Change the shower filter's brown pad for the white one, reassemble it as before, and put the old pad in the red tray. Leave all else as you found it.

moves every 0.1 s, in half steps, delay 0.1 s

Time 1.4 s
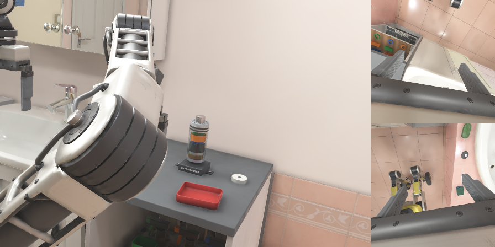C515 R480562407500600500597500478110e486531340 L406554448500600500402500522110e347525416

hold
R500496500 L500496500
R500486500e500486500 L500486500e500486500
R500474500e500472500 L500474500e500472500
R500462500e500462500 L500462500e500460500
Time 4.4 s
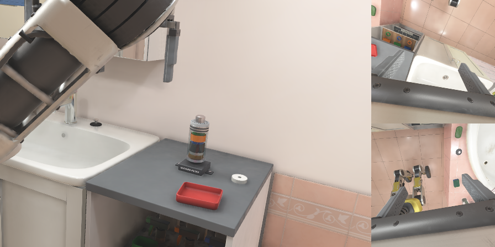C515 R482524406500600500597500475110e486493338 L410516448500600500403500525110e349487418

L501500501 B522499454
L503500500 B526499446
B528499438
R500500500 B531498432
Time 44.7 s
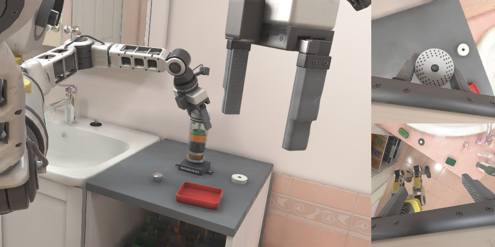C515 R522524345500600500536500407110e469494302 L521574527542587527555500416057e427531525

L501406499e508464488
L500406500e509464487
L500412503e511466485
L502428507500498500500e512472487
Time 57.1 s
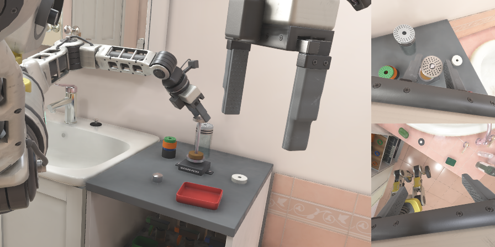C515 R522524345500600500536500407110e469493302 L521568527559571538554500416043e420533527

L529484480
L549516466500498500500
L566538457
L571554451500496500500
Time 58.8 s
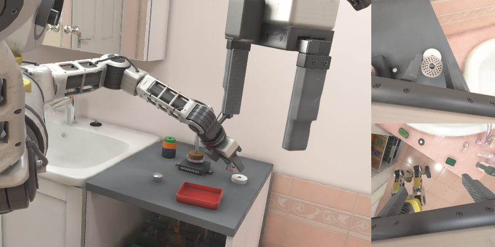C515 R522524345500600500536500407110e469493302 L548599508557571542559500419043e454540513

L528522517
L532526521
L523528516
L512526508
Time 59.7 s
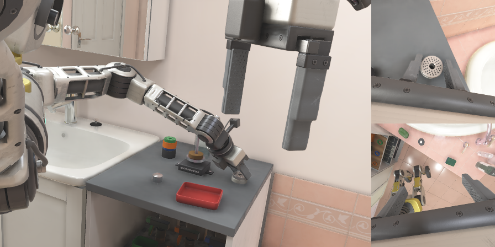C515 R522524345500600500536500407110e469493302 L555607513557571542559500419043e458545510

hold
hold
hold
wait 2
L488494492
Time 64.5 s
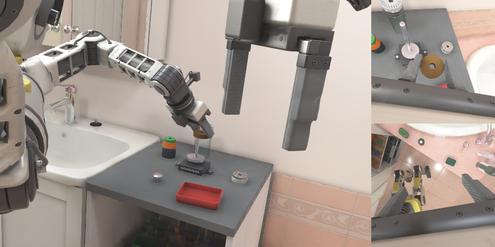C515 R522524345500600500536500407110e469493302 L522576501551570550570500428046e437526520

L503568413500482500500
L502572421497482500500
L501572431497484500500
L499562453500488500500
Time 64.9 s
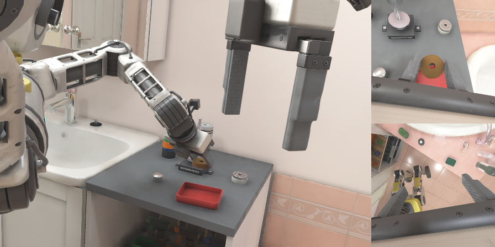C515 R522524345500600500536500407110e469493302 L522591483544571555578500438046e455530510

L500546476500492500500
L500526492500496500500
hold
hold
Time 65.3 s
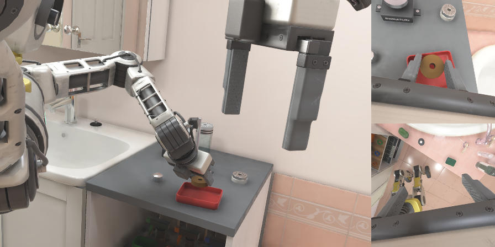C515 R522524345500600500536500407110e469493302 L522600479541571558582500442046e463536504

hold
hold
L501508493
L504518487
L502534489e514514488
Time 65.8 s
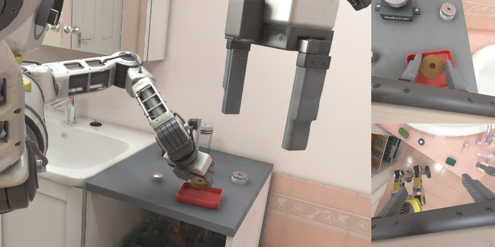C515 R522524345500600500536500407110e469493302 L522601478541571558581500442046e464536504

L503542494e511520491
L501536499e507518495
L500524500e505510494
L499512499e503502497
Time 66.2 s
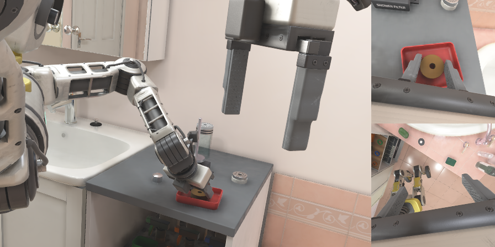C515 R522524345500600500536500407110e469493301 L523608477541571558581500442046e466540502

Le500502500
L500500500
hold
L500500500500500500510
L500500500500500500509
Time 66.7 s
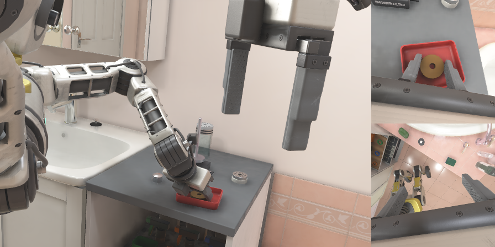C515 R522524345500600500536500407110e469494302 L522609476541571558581500442046e466541501

hold
hold
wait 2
L501486501
L504472504500502500505
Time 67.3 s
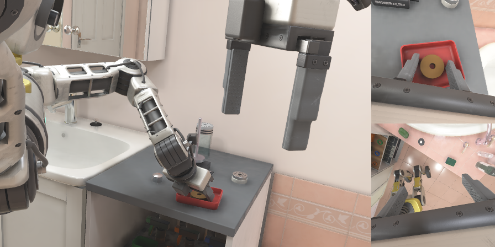C515 R522524345500600500536500407110e469494302 L522609476541571558581500442055e466541501

L515466519500508500500
L530470538500514500504
L548478560500518500500
L559488572500520500503
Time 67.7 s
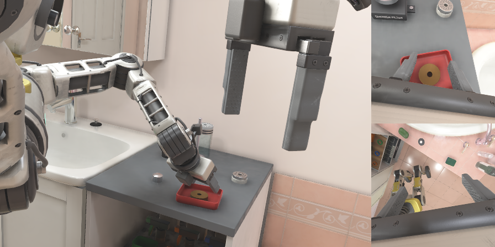C515 R522524345500600500536500407110e469494302 L526603480544571555578500438063e463537505

L563494579500522500500
L563496579500522500500
L560500576500520500500
L556504569499518499503e488504511
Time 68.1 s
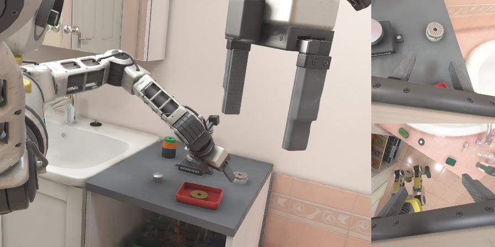C515 R522524345500600500536500407110e469494302 L539601496552571548568500426066e457537511

L544508553499514499500
L530506533500510500500
L515506513500506500500
hold
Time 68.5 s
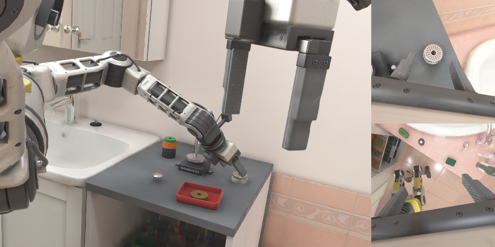C515 R522524345500600500536500407110e469494302 L548602508556571542560500420069e455538512

hold
hold
hold
L506508505
L512516511
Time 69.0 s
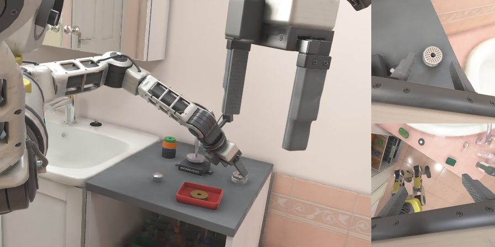C515 R522524345500600500536500407110e469494302 L549602508557571541559500419069e455538512

L519528515
L525532517
L523528516
L516518512
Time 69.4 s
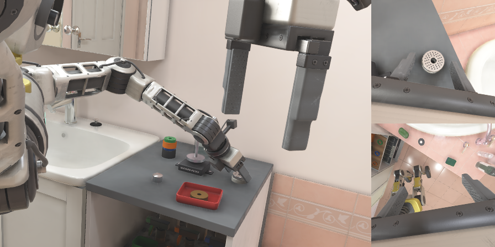C515 R522524345500600500536500407110e469494302 L553608512557571541559500419069e458542510

L509510505
hold
hold
hold
L499500501500500500471
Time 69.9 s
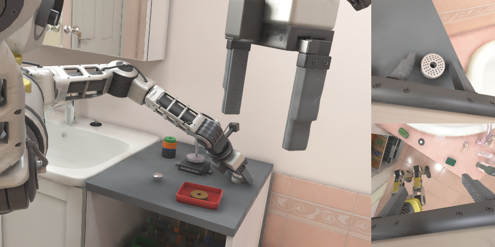C515 R522524345500600500536500407110e469493302 L555610513557571541559500419069e459544509

hold
L500500500
hold
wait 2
L500484500
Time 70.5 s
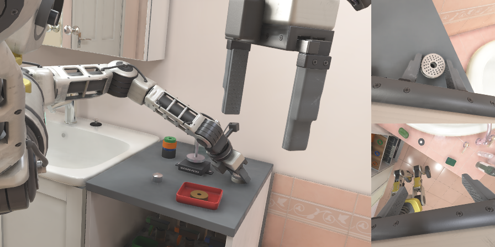C515 R522524345500600500536500407110e469493302 L555610513557571541559500419045e459544509

L500464500
L500436500
L497416500
L489404503500502500500e476448511
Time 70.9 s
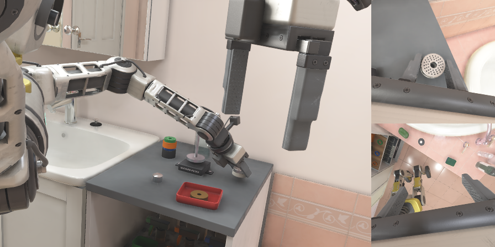C515 R522524345500600500536500407110e469493302 L555603513557571541559500419045e458540510

L479402508
L468406514500502500500
L456412519500504500500
L443422524
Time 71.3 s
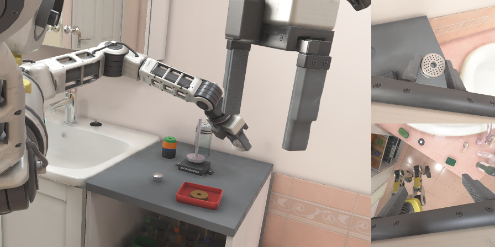C515 R522524345500600500536500407110e469494302 L551582514558571541558500418045e451530513

L431432529
L424444533501502501500
L418456537e414490530
L421472534500502500500
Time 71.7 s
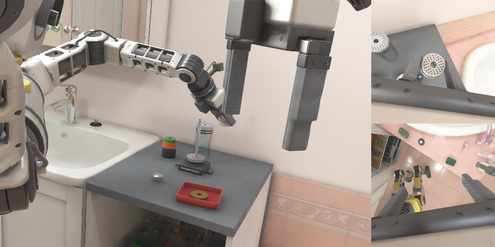C515 R522524345500600500536500407110e469494302 L537568520559571540556500417045e436525520

L431484529
L453502519
L475514510
L490514505
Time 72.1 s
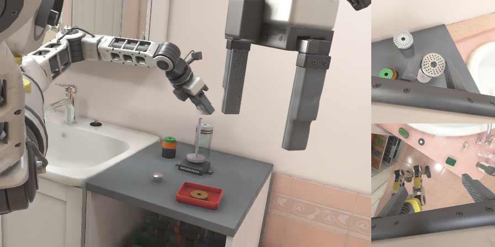C515 R521524345500600500536500407110e469494302 L522564526559570539555500417045e421527525

hold
hold
hold
L500512500
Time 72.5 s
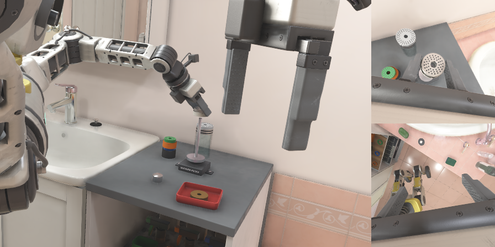C515 R522524345500600500536500407110e469494302 L521565527559571539555500417045e419528525

L500522500
L500528500
L500530500500502500500
L500542500
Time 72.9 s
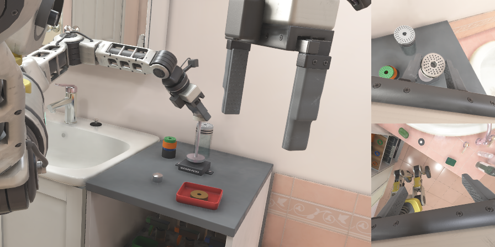C515 R522524345500600500536500407110e469494302 L521570527559570539555500417045e419529526

L499556501
L499572501
L499584501e509518502
L499590501
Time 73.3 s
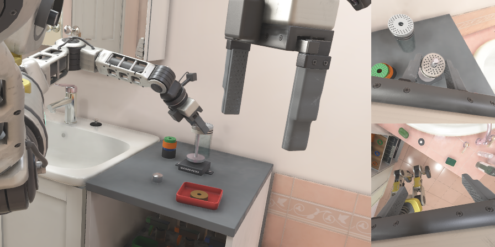C515 R521524345500600500536500407110e469494302 L521581527560570539554500416045e420533526

L499586501
L499570501
L499552501
L500536500
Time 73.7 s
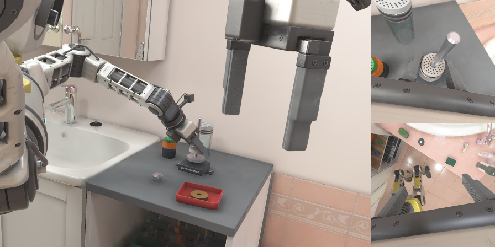C515 R522524345500600500536500407110e469494302 L521596527560570539554500416045e422537527

L499526499
L499516501
hold
L499506501
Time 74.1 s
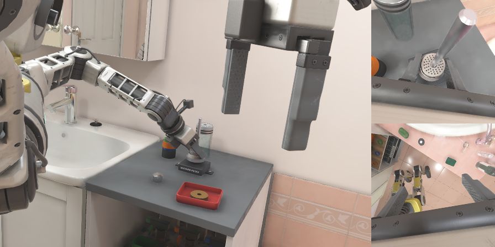C515 R521524344500600500536500407110e469493302 L521599527560570539554500416045e423539527

L499502501
hold
hold
L499502501499498501524
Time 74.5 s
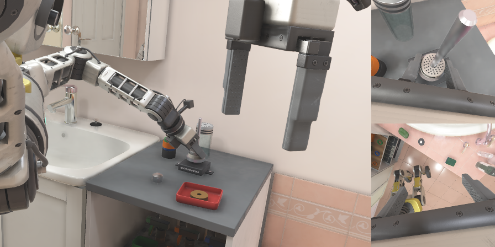C515 R522524345500600500536500407110e469494302 L521599527560570539554500416045e423539527

hold
L501500499500500500500
L501498499
hold
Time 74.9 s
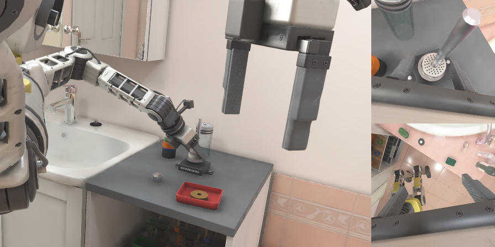C515 R522524345500600500536500407110e469494302 L521600527559571539555500416069e423539527

hold
L491488495
L477476490499498501500
L453466495497492503500
L434464507497484503500
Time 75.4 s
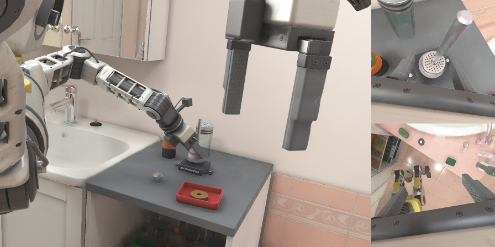C515 R522524345500600500536500407110e469493302 L519597526559571539555500417069e421538527

L419472527496482504500
L414484544496482507500
L416494556496482507500
L426500557496482504500
